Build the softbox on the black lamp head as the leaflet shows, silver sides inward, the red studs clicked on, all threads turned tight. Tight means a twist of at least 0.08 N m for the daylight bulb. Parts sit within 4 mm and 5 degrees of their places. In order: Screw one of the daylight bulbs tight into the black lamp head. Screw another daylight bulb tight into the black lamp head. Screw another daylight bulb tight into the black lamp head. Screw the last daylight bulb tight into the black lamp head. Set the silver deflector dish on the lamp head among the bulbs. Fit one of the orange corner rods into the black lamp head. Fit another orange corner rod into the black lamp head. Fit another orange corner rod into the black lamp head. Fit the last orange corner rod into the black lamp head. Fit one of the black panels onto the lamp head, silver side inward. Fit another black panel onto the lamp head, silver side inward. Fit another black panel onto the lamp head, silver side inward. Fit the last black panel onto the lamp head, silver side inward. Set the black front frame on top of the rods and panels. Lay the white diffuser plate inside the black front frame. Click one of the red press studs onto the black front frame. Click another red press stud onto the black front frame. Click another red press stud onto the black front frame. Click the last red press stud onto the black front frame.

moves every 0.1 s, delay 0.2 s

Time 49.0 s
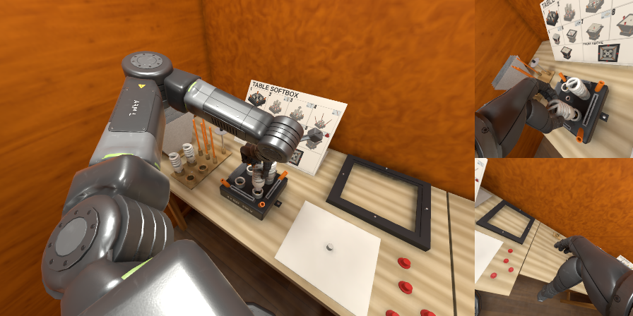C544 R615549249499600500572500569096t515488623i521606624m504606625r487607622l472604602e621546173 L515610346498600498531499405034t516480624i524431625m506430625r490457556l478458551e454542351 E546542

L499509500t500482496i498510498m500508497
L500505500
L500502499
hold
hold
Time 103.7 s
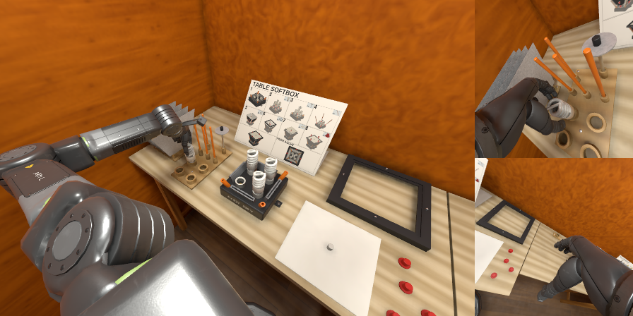C544 R615549249500600500572500569096t515488623i521606624m504606625r487607622l472604602e622546173 L446625395500600500514500401054t515488625i524419625m507418625r490460566l478461560e396570312 E546542

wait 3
L502499500
hold
L502499500
hold
hold
L502499500t500497500i500503500m500503500
L503499500t500495500i500505500m500505500
Li500505500
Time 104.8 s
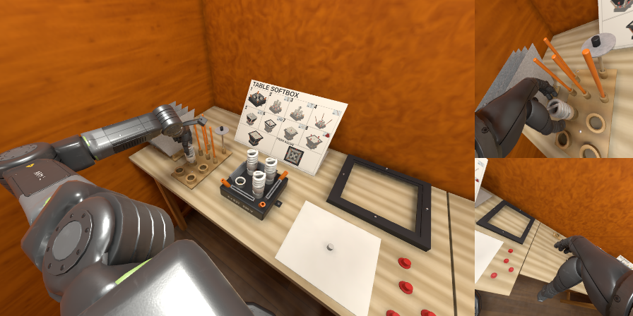C544 R615549249500600500572500569096t515488623i521606624m504606625r487607622l472604602e622546173 L447625395500600500514500401052t515487625i524420625m507420625r490460566l478461560e396570313 E546542

Lt500495500i500505500m500505500
Lt500495500i500505500m500505500
Li500505500m500505500
Lt500495500i500505500m500505500
Lt500500499i500505500m500501500
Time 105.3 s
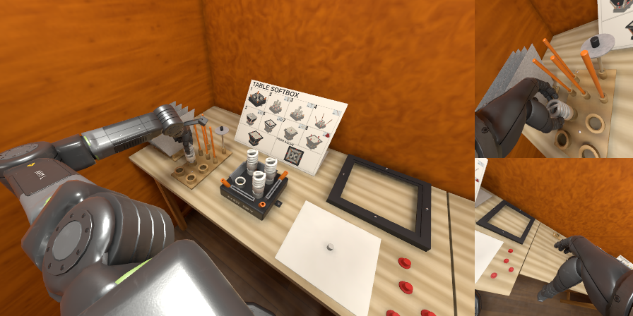C544 R615549249500600500572500569096t515488623i521606624m504606625r487607622l472604602e622546173 L447625395500600500514500401038t515480625i524428625m507427625r490460566l478461560e396570313 E546542

Lt500497499i500501500m500501499
Lt501489498i499503499m499504498r500500499l501500498
Lt501482497i499505499m499507498r500500497
Lt501487498i499505499m500506499l501500497
Li499506499m500507499r500500497
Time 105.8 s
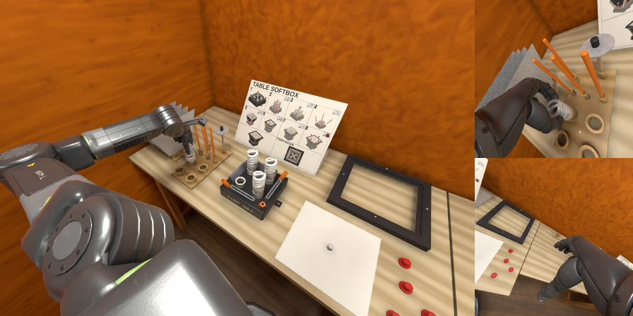C544 R615549249500600500572500569096t515488623i521606624m504606625r487607622l472604602e622546173 L447625395500600500514500401035t515479624i524429625m506428625r490460565l479461558e396570313 E546542

L501497499m500507498r500500497l501500497
L501489499t500488498r500500497
L501480500m500507498r500500497l500500498
L501470500t500487497r500500497l500500498
L502463499t501485497i499507499m500507498l500500498
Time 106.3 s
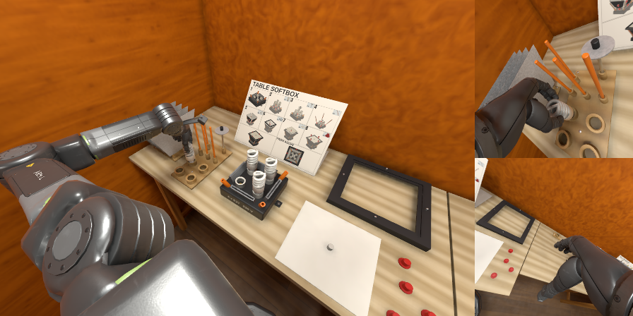C544 R615549249500600500572500569096t515488623i521606624m504606625r487607622l472604602e622546173 L447621395500600500514500401035t515479625i524429625m506428625r491460560l479461554e396570313 E546542

L507454496500499500500t501483496i499508498m500508497r499499498l500499498e502499504
L513448491500498500500m500509497e505498509
L524446484500497500500l500499499e509495515
L535450476500497501500t501483496r500499499l500499499e514489522
L544457470500496501500e518484527
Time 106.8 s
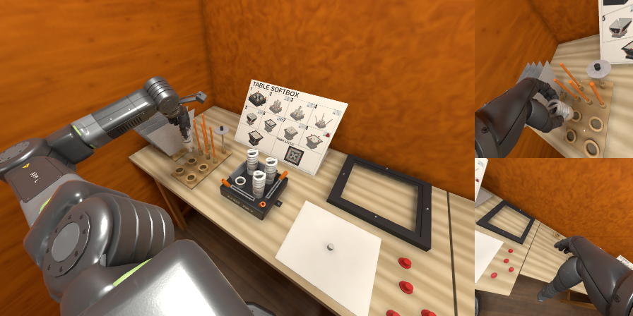C544 R615549249500600500572500569096t515488623i521606624m504606625r487607622l472604602e622546173 L453597390501600500517500402034t515478624i524430625m506428625r490459557l478459552e398569316 E546542

L549465466500496500500
L553476464499496500500r500498499l500499499
L556486462499496500500
L557499461499495500500
L555510462500495500500
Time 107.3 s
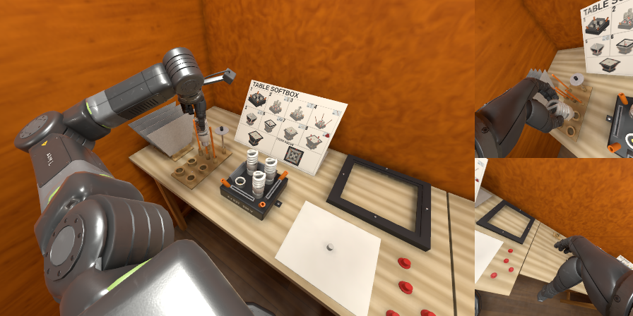C544 R615549249500600500572500569096t515488623i521606624m504606625r487607622l472604602e622546173 L475585375500600500523500403034t515478624i524430625m506428625r490457556l478458551e408559330 E546542

L551523464499496500500
L544533468499497500500
L531539476499497500500e535491519
L519539485500497500500e524498513
L508530494e513500506
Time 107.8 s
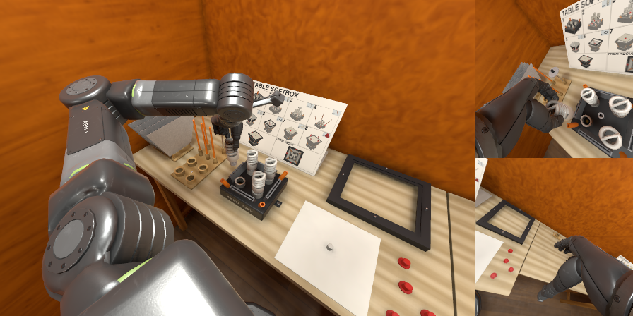C544 R615549249500600500572500569096t515488623i521606624m504606625r487607622l472604602e621547173 L499599358500600500530500405033t515478624i523431625m506428625r490457556l478458551e427549344 E546542

L502521498
L500509500
hold
hold
hold
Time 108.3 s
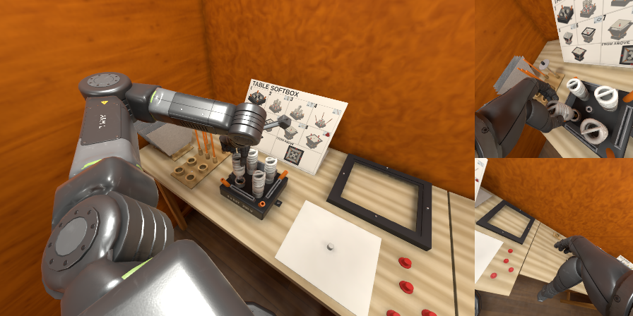C544 R615548249500600500572500569096t515488623i521606624m504606625r487607622l472604602e622546173 L500606357500600500531500405033t515478624i523431625m506428625r490457556l478458551e431549345 E546542

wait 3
L499499499
hold
Lt500484496i500505499
L500499500
hold
hold
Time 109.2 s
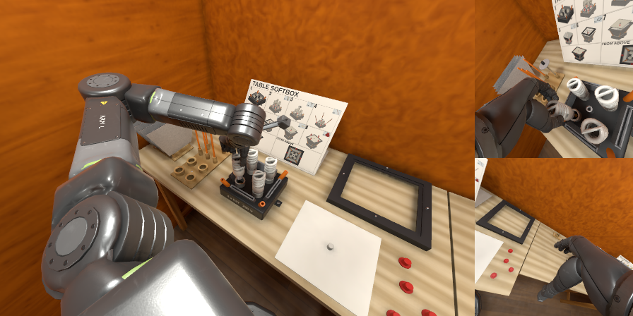C544 R615549249500600500572500569096t515488623i521606624m504606625r487607622l472604602e622546173 L500606357500600500531500405033t515478624i524431625m506428625r490457556l478458551e431549345 E546542

L503502500499500503500
L506505501498500505500
L506507501498500504500
L503509500499500502500
L501510500
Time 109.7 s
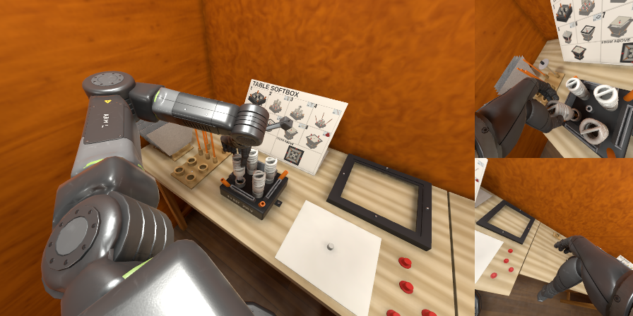C544 R615549249500600500572500569096t515488623i521606624m504606625r487607622l472604602e622546173 L501608358495600498531500405033t515478624i524431625m506428625r490457556l478458551e435548347 E546542

L500510500
L500509500
L500507499
L500504499
hold
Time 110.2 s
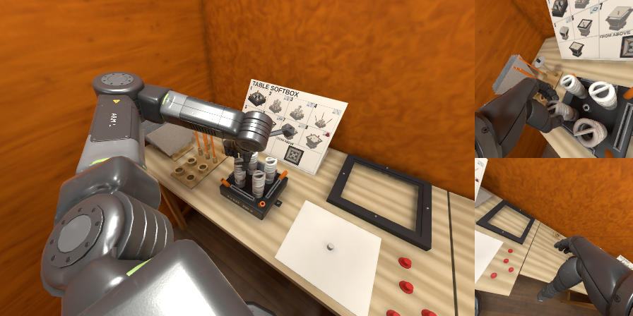C544 R615548249500600500572500569096t515488623i521606624m504606625r487607622l472604602e622546173 L502613358495600498531500405033t515478624i524432625m506428625r490457556l478458551e436550348 E546542

hold
L500501499500515500500
L500501498500532500500
L500502497499548500500
L499502497499556500500
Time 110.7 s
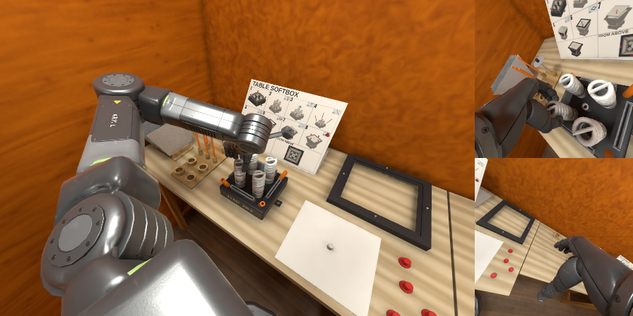C544 R615549249499600500572500569096t515488623i521606624m504606625r487607622l472604602e621546173 L501613358495600499520500402033t514478624i524432625m506428625r490457556l478458551e430551346 E546542

L499501496500558500500
L498501497501555500500
L498502497500551500500
L498501498500547499500
L498501498500545499500
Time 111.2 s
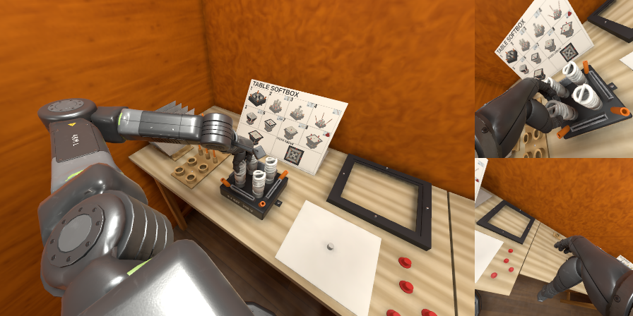C544 R615548249500600500572500569096t515488623i521606624m504606625r487607622l472604602e622546173 L502613356495600504435499424033t514478624i524432625m506428625r490457556l478458551e408559330 E546542

L498501499500543499500
L498502499500543500500
L497501500500544500500
L497501500499546500500
L497502501499548500500
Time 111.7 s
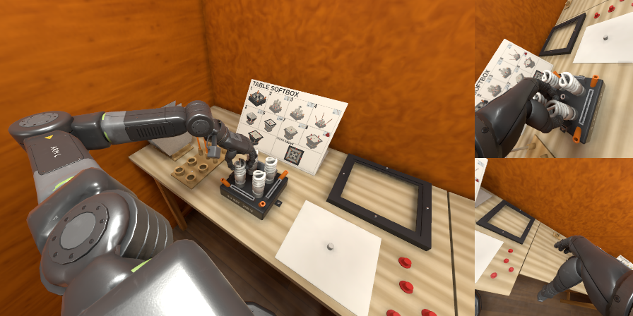C544 R615548249500600500572500569096t515488623i521606624m504606625r487607622l472604602e622546173 L500613356499600507400499497033t514478624i524432625m506428625r490457556l478458551e405560327 E546542

L497502501499551500500
L497502502500557500500e534487530
L497502502500561500500
L498501503500563500500
L499502503500563501500
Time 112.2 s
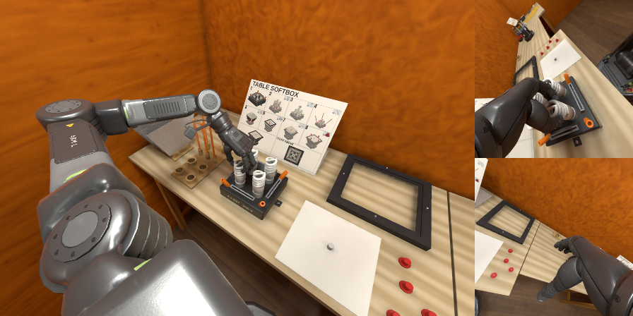C544 R615549249500600500572500569096t515488623i521606624m504606625r487607622l472604602e622547173 L499615356505600505436499577033t514478624i524432625m506428625r490457556l478458551e418556339 E546542

L499501504500563501500
L500501504500562501500t502484497i498505499
L501502503500562501500
L501501503500560501500
L501501503500552501500
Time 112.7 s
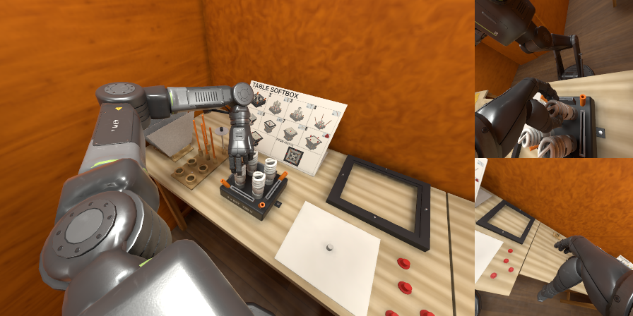C544 R615550249500600500572500569096t515488623i521606624m504606625r487607622l472604602e622547173 L499615358506600499526499597033t515477624i524432625m506428625r490457556l478458551e441554350 E546542

L501501502500539501500
L501501501500522500500
hold
hold
hold
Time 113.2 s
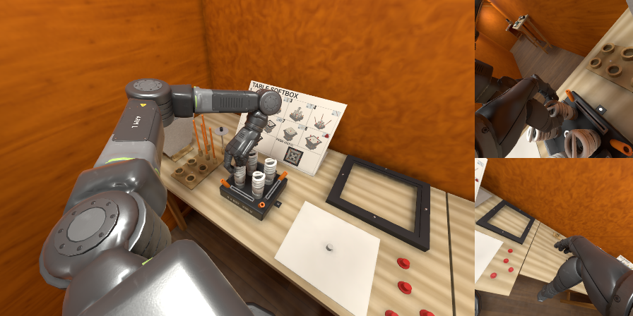C544 R615550249499600500572500569096t515488623i521606624m504606625r487607622l472604602e621547173 L499615359504600495580500559033t515477624i523431625m506428625r490457556l478458551e449554352 E546542

L499501500501501500500t500487497i499505499m500509498
L499501500501502500500t500494499i500502499m500504499
L500501500500503500500t500501500i500499500m500499500
L500501500500504500500t500501500
L500501500500504500500t500502500i500498500m500498500
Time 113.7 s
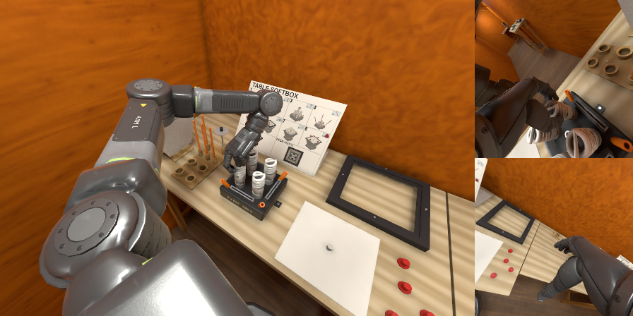C544 R615550249499600500572500569096t515488623i521606624m504606625r487607622l472604602e622547173 L499615359504600496582499557034t515478624i524431625m506427625r490457556l478458551e449554352 E546542

L499501500500501500500t500502500i500498500m500498500
L499500499500487500500t500505500i500495500m500496500
L498499498500470500500t500505500i500493500m500494500r500501502l500500503
L497498497500454500500m500497500r500502506l501502505
L497498496500444501500i500496500r500502505l501503506e470501492
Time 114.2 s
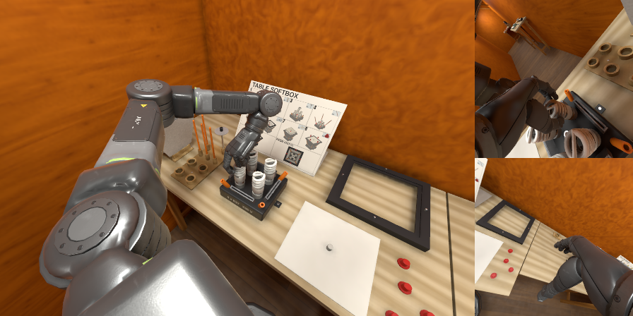C544 R615550249499600500572500569096t515488623i521606624m504606625r487607622l472604602e621547172 L499616358504600496573499569044t515483624i523425625m506422625r490457556l478458551e447555351 E546542

L497498496500440501500r500503504l500501503e464500489
L498498496500439501500r500502503l500500502e457501484
L499498495500439500500r500501503l500500502e453503480
L500498495500439500500e452502476
L501499495500439500500
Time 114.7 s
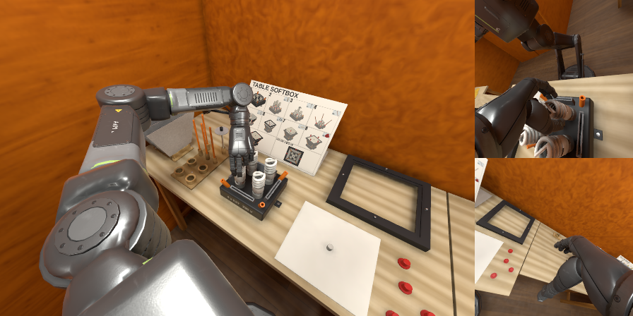C544 R615550249500600500572500569096t515488623i521606624m504606625r487607622l472604602e622547172 L498615357504600501481499598049t515485624i523422625m506421625r490461563l478460557e430556345 E546542

L502498496500439500500r500499501l501500501
L502499497500441500500r500499501
L503498498500443499500r500499501
L503498498500449499500r500500501l500501501
L503498499500454499500e480502481
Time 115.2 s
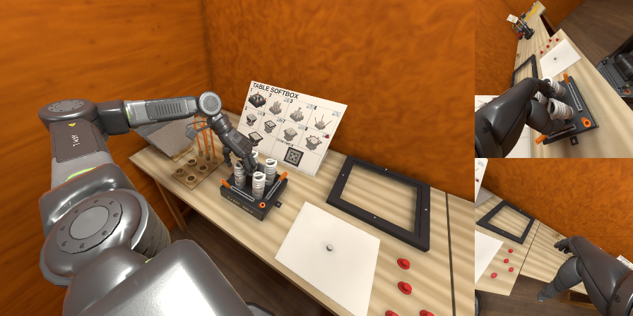C544 R615550249500600500572500569096t515488623i521606624m504606625r487607622l472604602e622547172 L499616356500600503406499534049t515485624i523422625m506421625r490460565l479460559e409558331 E546542

L503499499499457499500
L503499500499458499500
L503498500499458500500
L502499501500457500500
L502499502500455500500
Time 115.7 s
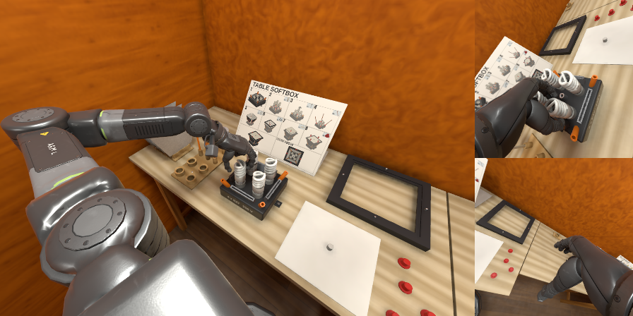C544 R615549249500600500572500569096t515488623i521606624m504606625r487607622l472604602e622547173 L500615356499600501411499454049t515485624i523422625m506421625r490460566l479461560e403557325 E546542

L502499502500454499500
L503499503500450499500
L502499504500445499500
L501498504500444499500e547498537
L500499503500450500500e547494533
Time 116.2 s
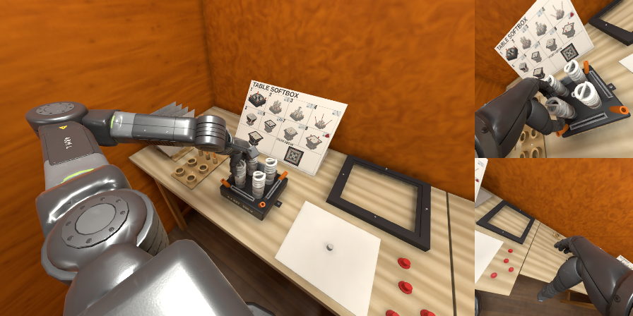C544 R615549249500600500572500569096t515488623i521606624m504606625r487607622l472604602e622547173 L500614357500600500467500406049t515485624i523422625m506421625r490460566l479461560e413558335 E546542

L500498502501464501500
L500500501500481501500
hold
hold
hold
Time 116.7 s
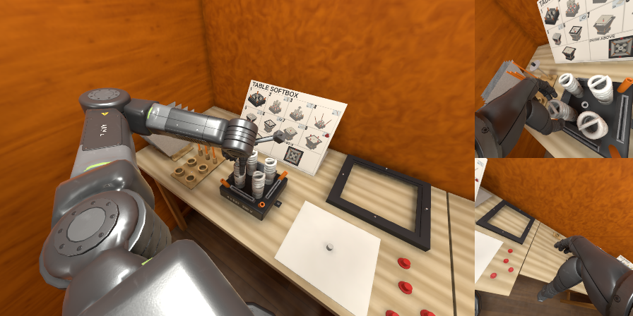C544 R615549249499600500572500569096t515488623i521606624m504606625r487607622l472604602e621547173 L500614358500600500519500402049t515485624i523422625m506421625r490460566l479461560e427556344 E546542

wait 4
L500500499
hold
hold
L500499500
Lt500498500i500502500m500502500
Lt500495500i500504500m500505500
L500499500500502500500
L500499500500503500500t500496500i500504500m500504500
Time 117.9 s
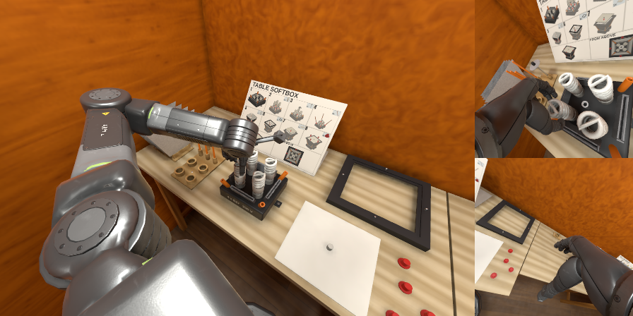C544 R615549249500600500572500569096t515488623i521606624m504606625r487607622l472604602e622547173 L500614357500600500518500402045t515483624i523423625m506423625r490460566l479461560e427556344 E546542

L500499500500503500500t500501500i500504500m500504500
L500499500500503500500m500504500
L500500500500504500500i500504500m500504500
L500500499500504500500m500504500
L500499499500505500500i500503500m501500500
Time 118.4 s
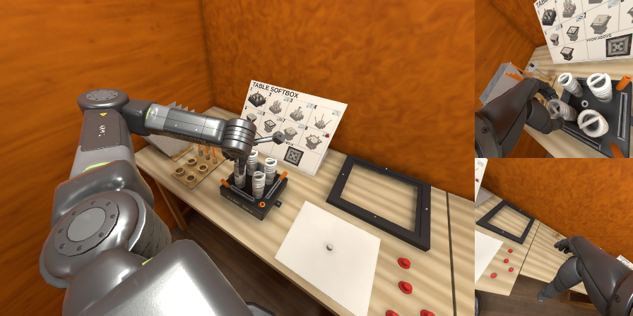C544 R615549249500600500572500569096t515488623i521606624m504606625r487607622l472604602e622547173 L500614358500600500512500401038t515483624i523429625m506429625r490460566l479461560e426556343 E546542

L500499499500515500500t500496500i500500501m500501500
L501500499500528500500t500489499i500503500m500504499r500499498l500499498
L500500499500542500500t501483497i499506499m500507498r500500497l501500497
L500500499500551500500t501483496i499508497m500508497
L500499499500552500500t501482496i499509498m500510497r500500497l501499497
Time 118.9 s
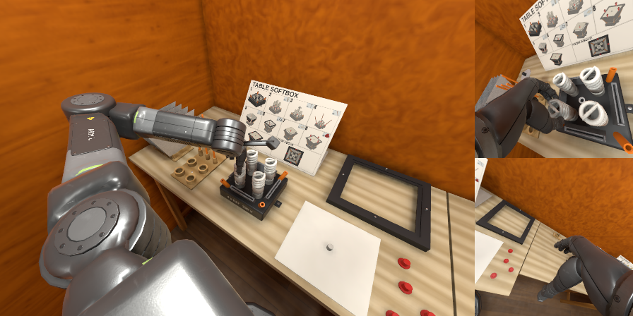C544 R615549249499600500572500569096t515488623i521606624m504606625r487607622l472604602e622547173 L500615357499600500468500405035t515480624i524430625m506430625r490460564l479461558e416557337 E546542

L500499500500548499500i499510498m500511497r500500497l501500497
L500499500500546499500t500484497
L500499500500544499500r500500497l500500498
L500499500500543500500
L500499500500542500500r499499497l500500498
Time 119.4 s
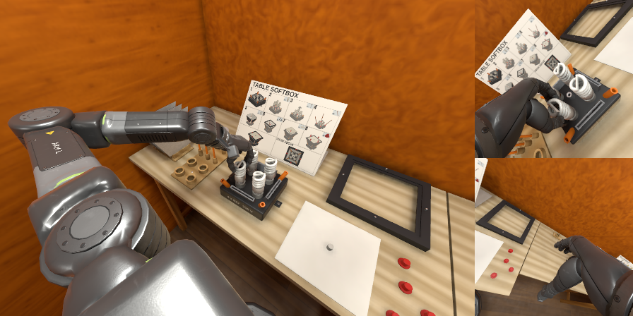C544 R615549249499600500572500569096t515488623i521606624m504606625r487607622l472604602e622547173 L500615357500600500412500452034t516479624i524430625m506430625r491460560l479461554e404558326 E546542

L500499500499543500500
L500499500499544500500l500499498
L500500500499548500500
L500500499500554500500r500499499
L500499499500558500500e538498531
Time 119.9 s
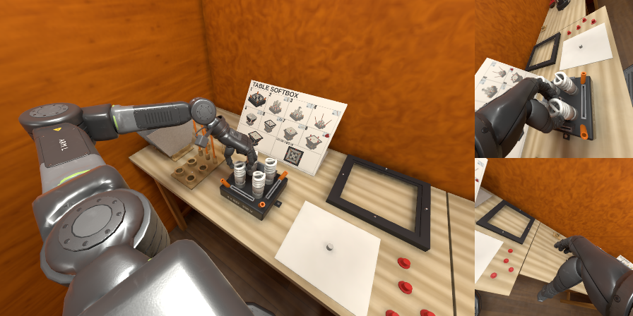C544 R615549249500600500572500569096t515488623i521606624m504606625r487607622l472604602e622547173 L500615357500600501403500524034t516479624i524430625m506430625r490459557l479460552e410557332 E546542

L500499500499559501500r500498499l500499499
L500499500499560501500e547495529
L500500499499559501500
L500499500500560501500
L500499500500559501500e544497517
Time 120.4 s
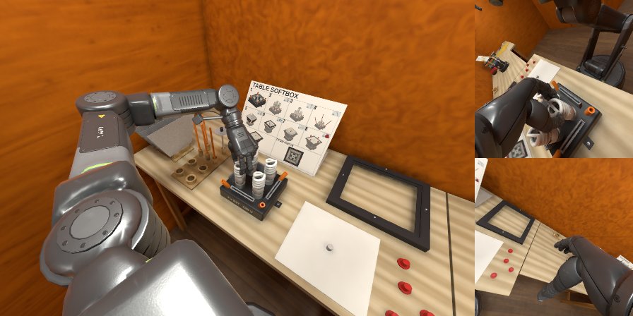C544 R615550249500600500572500569096t515488623i521606624m504606625r487607622l472604602e622547173 L500615357501600500478500597034t516479624i524430626m506430625r490458556l478458551e430557345 E546542

L500499500500560501500
L500499500500560501500
L500499500501554502500e529497507
L500499500501545501500e520493504
L500499500501530501500
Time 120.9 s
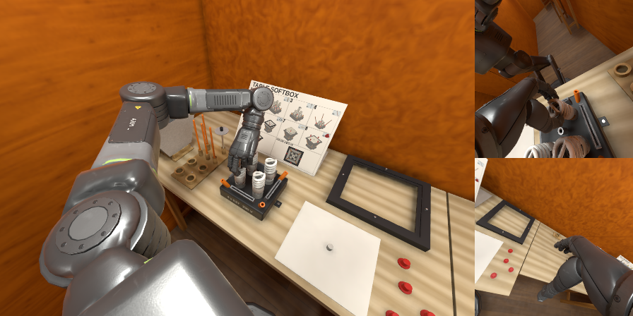C544 R615549249500600500572500569096t515488623i521606624m504606625r487607622l472604602e622547173 L500615357501600500562500579034t516479624i524430626m506430625r490458556l478458551e447555351 E546542

L500499500500515501500
hold
hold
L501499500501501500500t500485497i499508498m500509497
L501499499501502500500t500493499i499504499m500504499
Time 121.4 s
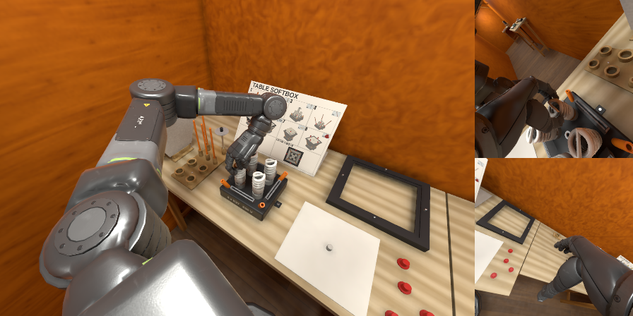C544 R615550249499600500572500569096t515488623i521606624m504606625r487607622l472604602e622547172 L500616357500600500581500559034t515479624i524430626m506430625r490458556l478458551e450555352 E546542

L500499499500503500500t500501500i500499500m500500501e501494500
L500499500500503500500t500501500m500499500e502493500
L501499500500504500500t500502500i500498500m500498500e502492500
L500499500500501500500t500502500i500498500m500498499e501496500
L500499499500487500500t500504500i500497500m500497500e499499500
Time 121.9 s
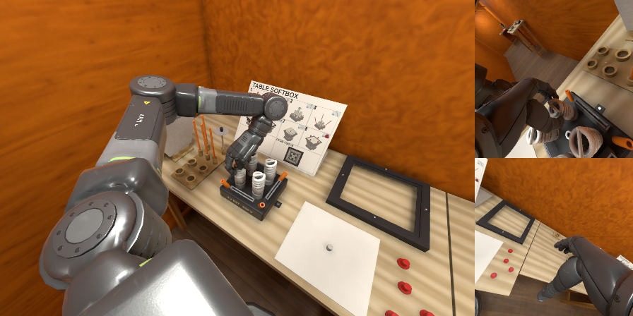C544 R615550249499600500572500569096t515488623i521606624m504606625r487607622l472604602e622547172 L500616357500600500583500555038t516481625i524428626m506428626r490458556l478458551e451552352 E546542

L500499499500469500500t500505500i500492500m500492500r500500503l500501504
L500499499500453500500t499503500i500494500m500494500r500501504l500501503
L499499500500444500500r500502507l501502506e473504494
L499499500500439500500r500501504l500500503
L499499499500438500500r500499504l500500503
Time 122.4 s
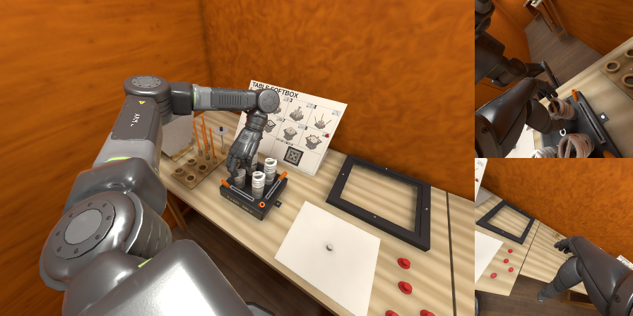C544 R615549249499600500572500569096t515488623i521606624m504606625r487607622l472604602e621547172 L500615357500600500541500591050t515486625i524421626m506421626r490459560l478460554e445553351 E546542

L499499499500438500500r500500502l500500502
L499499499500438499500t500499500r500501503
L500499499500438499500
L500499499500438499500l501500501
L500499499501441499500
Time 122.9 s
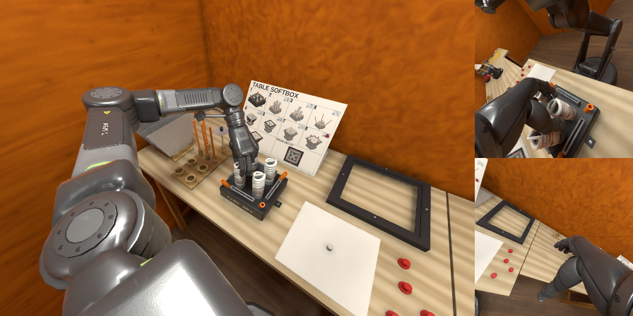C544 R615550249499600500572500569096t515488623i521606624m504606625r487607622l472604602e622547172 L500615357499600500439500580049t515485625i524421626m506421626r490460565l478460558e423556342 E546542

L501499499501442500500
L501498499500448499500l500501501
L501498499500453499500
Re501500500 L501499500500456499500e484504484
L501499500500457500500
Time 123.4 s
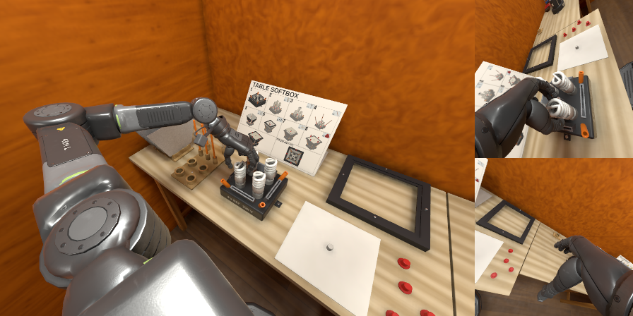C544 R615549249500600500572500569096t515488623i521606624m504606625r487607622l472604602e622547173 L500615357500600500400500498049t515485625i524421626m506421625r490460566l479461559e406558329 E546542

L501499500500458500500
L501499500500458500500
L501499500500456500500
L500500501500453500500
L501499501500450500500
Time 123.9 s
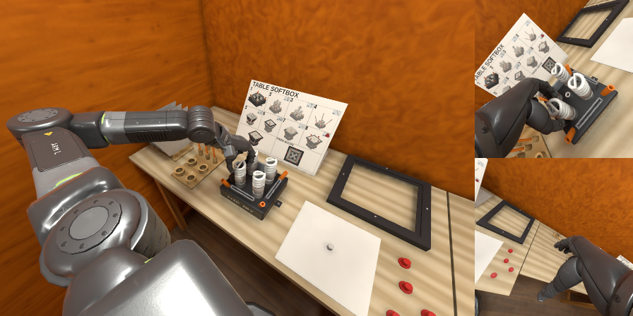C544 R615549249500600500572500569096t515488623i521606624m504606625r487607622l472604602e622546173 L500615357500600500427499432049t515485625i524421626m506421625r490460566l479461560e405558327 E546542

L501499501500446500500e540495535
L501499501500444500500
L500499501501449501500e550491534
L500501500500459501500
L500499500500477501500
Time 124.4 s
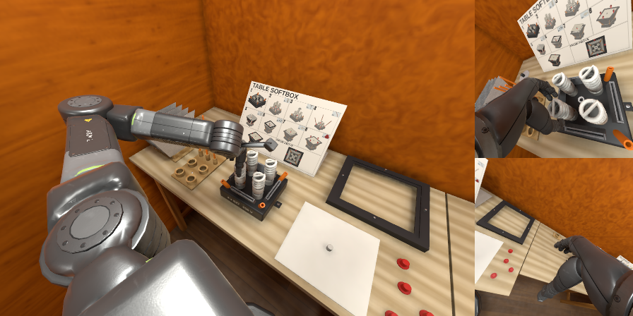C544 R615550249500600500572500569096t515488623i521606624m504606625r487607622l472604602e622547172 L500616358501600500506500400049t515485625i524421626m506421625r490460566l479461560e424557342 E546542

hold
L499499499500499501500
hold
Lt500499500i500502500m500501500
L500500500500501500500t500495500i500505500m500505500
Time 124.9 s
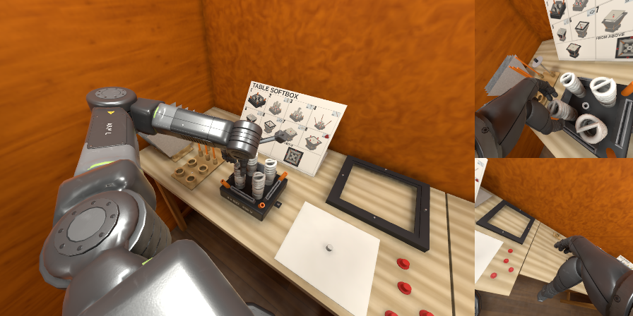C544 R615550249500600500572500569096t515488623i521606624m504606625r487607622l472604602e622547172 L500616358500600500526500404049t515485625i524421626m506421625r490460566l479461560e430556346 E546542

L500500500500502500500i500505500
L500499500500503500500t500495500i500506500m500505500
L500499500500503500500t500495500i500506500m500505500
L500499500500503500500t500501500i500506500m500505500
L500499500500503500500t500501500i500506500m500505500
L500499500500504500500t500497499i499502499m500501499
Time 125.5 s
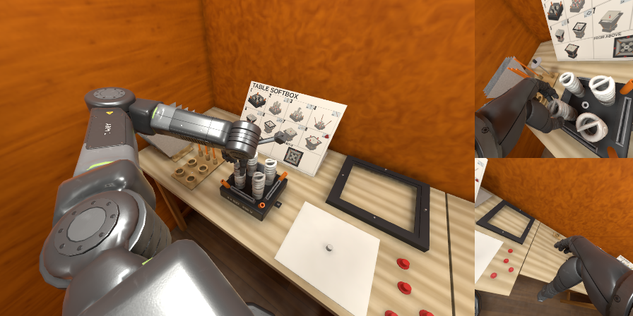C544 R615550249500600500572500569096t515488623i521606624m504606625r487607622l472604602e622547172 L500616358500600500523500403037t515481625i524429626m506428626r490460566l479461560e429556345 E546542

L500499499500504500500t500488498i499504499m500503499r500500499l500500499
L500499499500513500500t501481496i499506498m500505498r500500497l501500497
L500499499500526500500t501480496i499509498m500508498
L500499500500541500500i499510498m500508497r500500497l501499497
L500500500500550500500r500500497l501499497
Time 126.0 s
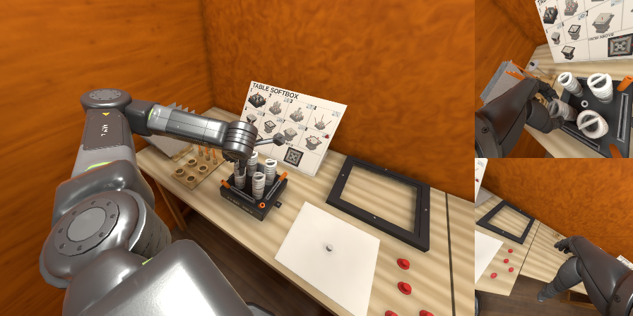C544 R615550249499600500572500569096t515488623i521606624m504606625r487607622l472604602e621547172 L500616358500600500508500400035t515479624i524430626m506429625r490460564l479461558e423557342 E546542

L500499500500553500500e457506465
L500499499500551500500r500500497l500500498
L500500499500547499500r500500497l500500498e477506477
L500500500499545499500
L500500500499543499500r500499498l500499498
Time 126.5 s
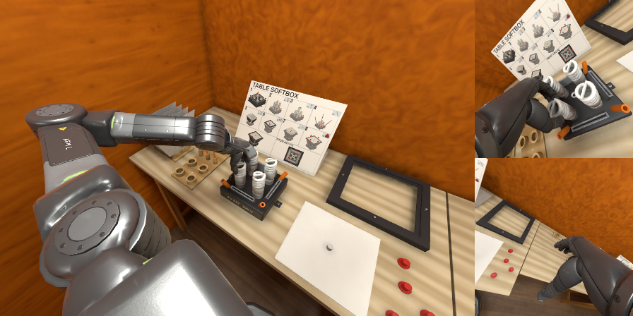C544 R615549249500600500572500569096t515488623i521606624m504606625r487607622l472604602e622546173 L500615357499600500432499427034t515479624i524430626m506429625r490460560l479460554e405558328 E546542

L500500500500543500500
L501499500500543500500
L501499500500545500500r499499499l500499499
L500499499499547500500
L500500499499552500500
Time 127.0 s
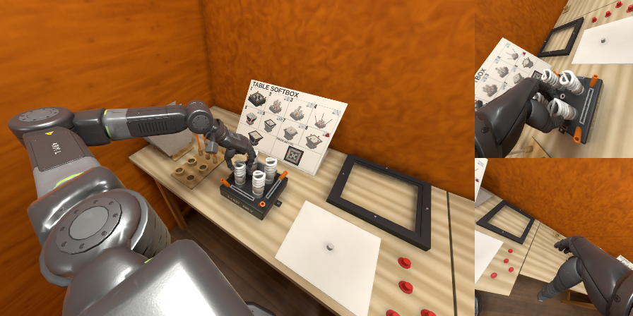C544 R615549249500600500572500569096t515488623i521606624m504606625r487607622l472604602e622546173 L500615357500600501400500500034t516479624i524430626m507429625r490459557l479459552e406558329 E546542

Re499500500 L500500499499556500500t500483496r500499499e536492530
L501499499499559500500
L501499499500561500500e547490531
L500499499500561500500
L500499499501561501500e548493523
